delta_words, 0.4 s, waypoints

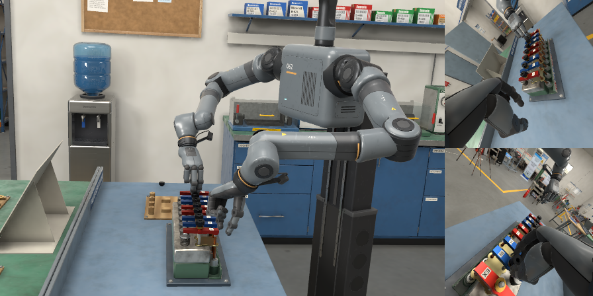R -65 539 1690, 0 100 0, 26 0 -97, 20, tips 17 28 124, 25 65 125, 6 64 125, -13 40 66. L 30 503 1263, -13 98 -11, 66 0 -75, 13, tips 16 -26 123, 25 -67 125, 6 -43 74, -13 -40 67. Base. Camera 719, 1 23 97, 100 -5 0

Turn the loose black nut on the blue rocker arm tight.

R right 2 down 2 cw 40 close 17t502511497i500495498m500496498r500500497 L away 1 close 1t500500500i500501500m500500500r500500500 B500500500
